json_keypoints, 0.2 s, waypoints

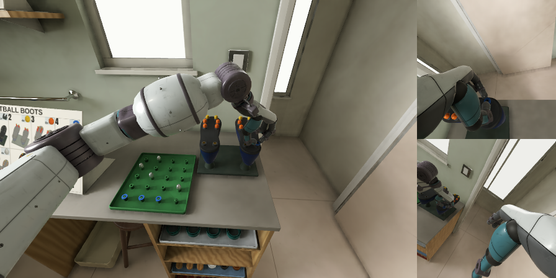R 469 -433 469, 0 0 -100, 100 0 0, 119, tips 21 -14 152, 30 130 154, 6 130 155. L 715 -144 163, 0 0 -100, -48 88 0, 3, tips 24 -40 134, 27 -72 136, 9 -55 81. Base. Head 3 36. Camera 243 5 514, 81 4 -59, 5 -100 0
{"right": {"points": [468.5, -432.7, 589.3, 399.3, -433.0, 469.1, 538.3, -433.0, 469.4], "thumb": [21.3, -13.6, 151.9], "index": [29.9, 129.6, 153.6], "middle": [5.7, 130.3, 154.5]}, "left": {"points": [714.6, -144.1, 282.6, 709.2, -133.8, 162.6, 720.2, -154.1, 162.6], "thumb": [24.1, -39.8, 133.9], "index": [27.2, -71.6, 135.6], "middle": [8.6, -54.9, 80.6]}, "base": [0.0, 0.0, 0.000], "head": [0.053, 0.628]}

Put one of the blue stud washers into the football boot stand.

{"right": {"points": [468.6, -432.6, 589.3, 399.3, -432.9, 469.2, 538.3, -432.9, 469.4], "thumb": [21.2, -13.5, 151.9], "index": [30.0, 129.5, 153.6]}, "left": {"points": [715.2, -144.7, 279.6, 710.4, -135.8, 159.6, 720.0, -153.4, 159.6], "thumb": [24.2, -44.4, 132.1], "index": [27.0, -67.5, 133.6], "middle": [8.6, -54.9, 80.5]}}
